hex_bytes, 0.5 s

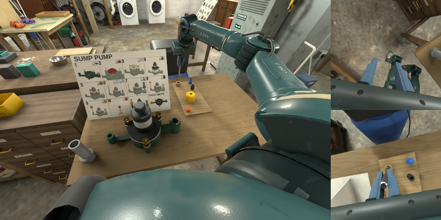R 85 323 670, -6 95 29, 98 0 21, 9. L -495 221 -15, 0 100 0, 67 0 74, 36. Base. Head -31 47. Camera 485, 0 73 68, 100 0 0

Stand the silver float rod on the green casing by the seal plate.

80B6C5474800800800FF0800800800800800800ABF800800800800800
